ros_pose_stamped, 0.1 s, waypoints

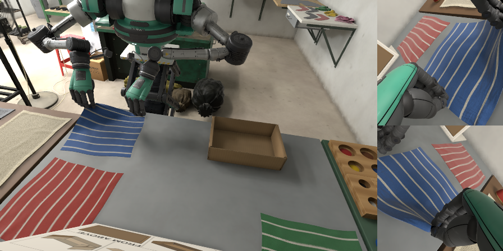R 459 -89 869, -1 -2 -100, 93 38 -2, 0, tips 15 38 125, 21 52 126, 3 48 126, -13 47 122, -28 49 109. L 460 97 868, 0 0 -100, -93 37 0, 0, tips 14 -46 123, 21 -53 126, 4 -50 125, -13 -50 122, -27 -52 109. Base. Camera 1071 385 1357, -76 -10 -65, -17 98 5
right_pose: {position: {x: 0.4595, y: -0.0894, z: 0.8691}, orientation: {x: -0.557, y: -0.830, z: 0.011, w: 0.001}}
right_gripper: {position: 0.0000}
right_thumb: {thumb_x: 0.0147, thumb_y: 0.0380, thumb_z: 0.1253}
right_index: {index_x: 0.0209, index_y: 0.0524, index_z: 0.1262}
right_middle: {middle_x: 0.0029, middle_y: 0.0484, middle_z: 0.1263}
right_ring: {ring_x: -0.0126, ring_y: 0.0470, ring_z: 0.1217}
right_little: {little_x: -0.0279, little_y: 0.0492, little_z: 0.1094}
left_pose: {position: {x: 0.4599, y: 0.0972, z: 0.8682}, orientation: {x: 0.560, y: -0.828, z: -0.002, w: 0.001}}
left_gripper: {position: 0.0000}
left_thumb: {thumb_x: 0.0140, thumb_y: -0.0461, thumb_z: 0.1234}
left_index: {index_x: 0.0209, index_y: -0.0531, index_z: 0.1261}
left_middle: {middle_x: 0.0042, middle_y: -0.0501, middle_z: 0.1255}
left_ring: {ring_x: -0.0126, ring_y: -0.0503, ring_z: 0.1216}
left_little: {little_x: -0.0274, little_y: -0.0519, little_z: 0.1094}
base: {forward: 0.0000, left: 0.0000, turn_left: 0.000}

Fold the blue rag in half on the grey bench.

right_pose: {position: {x: 0.4608, y: -0.0898, z: 0.8723}, orientation: {x: -0.557, y: -0.831, z: 0.009, w: 0.003}}
right_thumb: {thumb_x: 0.0171, thumb_y: 0.0598, thumb_z: 0.1166}
right_index: {index_x: 0.0197, index_y: 0.0404, index_z: 0.1217}
right_middle: {middle_x: 0.0043, middle_y: 0.0419, middle_z: 0.1229}
right_ring: {ring_x: -0.0125, ring_y: 0.0472, ring_z: 0.1217}
right_little: {little_x: -0.0278, little_y: 0.0495, little_z: 0.1094}
left_pose: {position: {x: 0.4614, y: 0.0977, z: 0.8715}, orientation: {x: 0.561, y: -0.828, z: 0.005, w: -0.003}}
left_thumb: {thumb_x: 0.0150, thumb_y: -0.0471, thumb_z: 0.1224}
left_index: {index_x: 0.0209, index_y: -0.0490, index_z: 0.1246}
left_middle: {middle_x: 0.0037, middle_y: -0.0495, middle_z: 0.1250}
left_ring: {ring_x: -0.0126, ring_y: -0.0511, ring_z: 0.1217}
left_little: {little_x: -0.0276, little_y: -0.0527, little_z: 0.1095}
base: {forward: 0.0002, left: -0.0005, turn_left: 0.000}
